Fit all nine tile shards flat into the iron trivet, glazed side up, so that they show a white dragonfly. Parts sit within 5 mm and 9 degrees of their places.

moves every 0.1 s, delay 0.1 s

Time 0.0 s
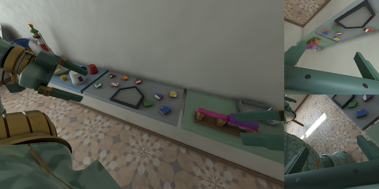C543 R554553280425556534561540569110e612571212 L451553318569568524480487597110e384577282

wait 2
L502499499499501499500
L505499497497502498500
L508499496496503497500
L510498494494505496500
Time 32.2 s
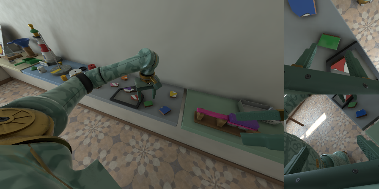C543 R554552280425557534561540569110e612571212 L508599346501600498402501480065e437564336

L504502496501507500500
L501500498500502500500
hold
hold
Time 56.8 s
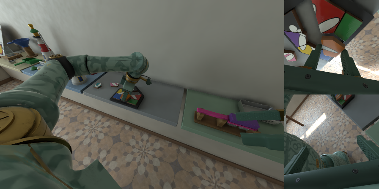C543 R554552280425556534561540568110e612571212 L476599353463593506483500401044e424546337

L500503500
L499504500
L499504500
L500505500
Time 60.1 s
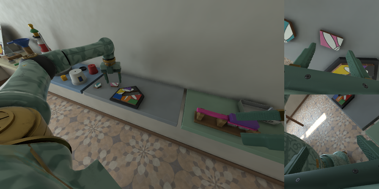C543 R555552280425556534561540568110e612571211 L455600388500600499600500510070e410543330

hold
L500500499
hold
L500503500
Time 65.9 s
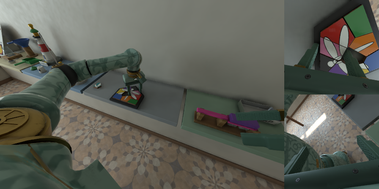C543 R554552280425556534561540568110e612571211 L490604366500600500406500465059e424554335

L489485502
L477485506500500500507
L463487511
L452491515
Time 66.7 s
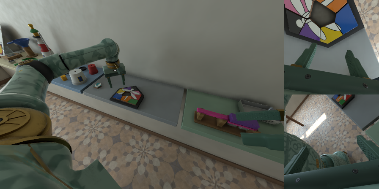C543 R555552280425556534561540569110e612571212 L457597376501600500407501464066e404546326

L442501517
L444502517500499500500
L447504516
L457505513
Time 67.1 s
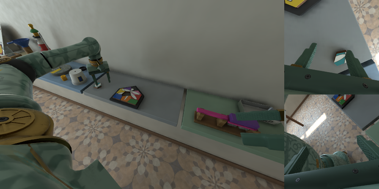C543 R555552280425556534561540568110e612571212 L436598383501600500407501463066e398543322

L471504508
L484502504
hold
L499500500
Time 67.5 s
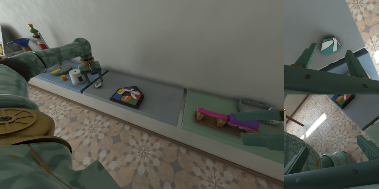C543 R554552280425556534561540568110e612571212 L425600387501600500407500463066e396541320

hold
hold
hold
L500505500
L500511500
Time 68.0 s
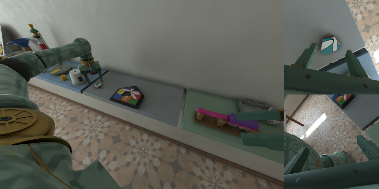C543 R554552280425556534561540568110e612571212 L425600387500600500407500463066e396541320

L500514500
L500513500
L500508500
L500504500500500500479
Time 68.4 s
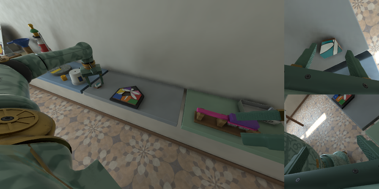C543 R554552280425556534561540568110e612571212 L426605387500600500407500463066e396542320

hold
hold
hold
L499498499
L499493499501500500495
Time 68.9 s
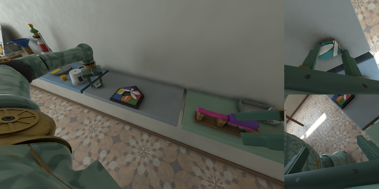C543 R554552280425556534561540568110e612571212 L426606387500600500407500463049e396543320

L501487499501499500500
L505482497500495500500
L511480495500488500500
L520482491500476500500
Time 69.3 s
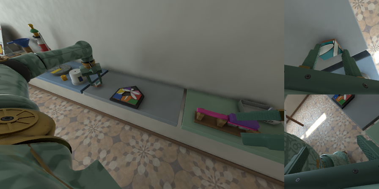C543 R554552280425556534561540568110e612571212 L426602386500600501408500460049e396542320

L529486486499466500500
L536490483499459500500
L539494482500455500500
L540498481500453500500
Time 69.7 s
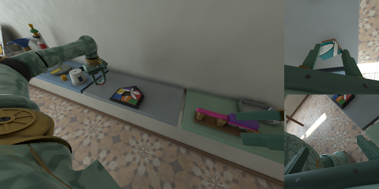C543 R554552280425556534561540568110e612571212 L437596381500600501435500424049e396541320

L540500481499453500500
L540501482499453499500e513503511
L540501482500452500500
L540502482500452500500
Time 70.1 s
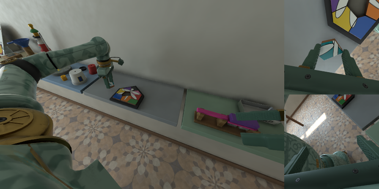C543 R554552280425557534561540568110e612571212 L455595373500600500498500400049e401543324

L540504481500453499500
L538506483500456499500
L534507484500460500500
L525507488500470500500
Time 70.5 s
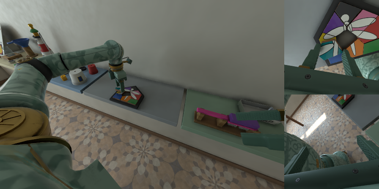C543 R554552280425557534561540568110e612571212 L473597365500600500566500425049e410546330

L515506493500481499500
L506503496500491499500
L502501498
hold
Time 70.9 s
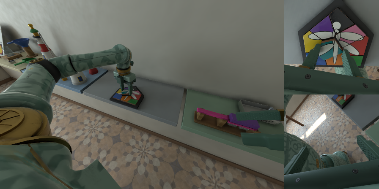C543 R554552280425557534561540568110e612571212 L479599362500600500582500443049e412547331

hold
L499500500
L499502500
L499504500500499500500
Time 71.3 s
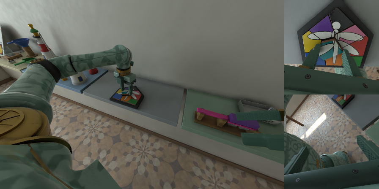C543 R554552280425556534561540568110e612571212 L479600362500600500582500443049e412547331

L499505500
L500504500
L500504500
L500503499
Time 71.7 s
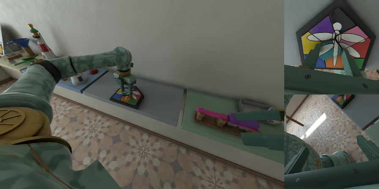C543 R554552280425556534561540568110e612571212 L479602362500600500583500444049e412548331

L499502499
L499501499
L500501500
hold
hold
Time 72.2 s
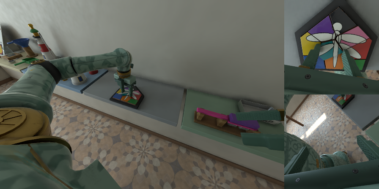C543 R554552280425556534561540569110e612571212 L479603362500600500583500444049e412548331

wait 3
L500499499500500500510
L499499499500500500506
L499499500
hold
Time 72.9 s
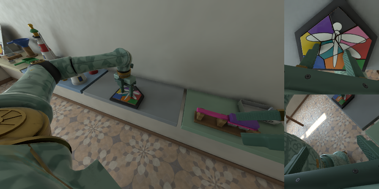C543 R554552280425556534561540568110e612571212 L479603362500600500583500444055e412548331

hold
L500495499
L500488499
L500478498501500500500
L500469496503500499525
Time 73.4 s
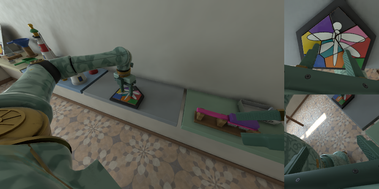C543 R554552280425556534561540568110e612571212 L479601362501600500583500444055e412547331

L499462492506500498500
L498459488509500498500
L498460484512500497500
L498464482514500496500
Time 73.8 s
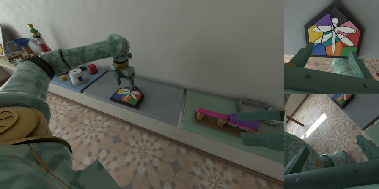C543 R554552280425556534561540569110e612571212 L478586359503600509583502444080e409543330

L497470482513500496500
L497477483512500497500
L499484487509500497500
L499491492506500498500
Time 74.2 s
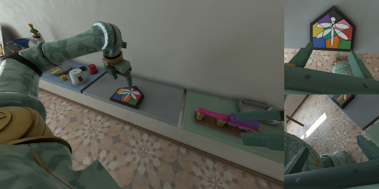C543 R554552280425556534561540569110e612571212 L477572351509595530583509445080e402538325

L500496496
hold
L500499499
hold
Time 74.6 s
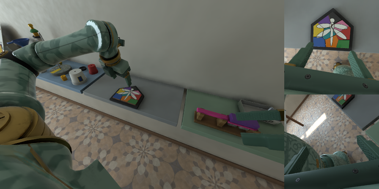C543 R554552280425556534561540568110e612571212 L477571350510594533583510446080e401538325

hold
hold
hold
hold
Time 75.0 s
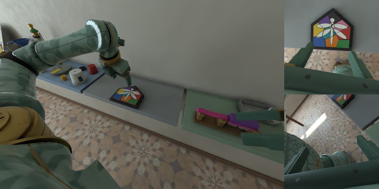C543 R554552280425556534561540568110e612571212 L477570350510594533583510446080e401538325

hold
hold
hold
hold
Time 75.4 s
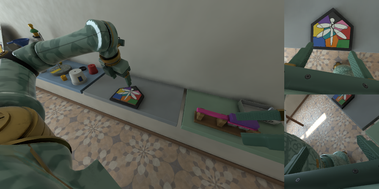C543 R554552280425556534561540568110e612571212 L477570350510594533583510446080e401538325

done
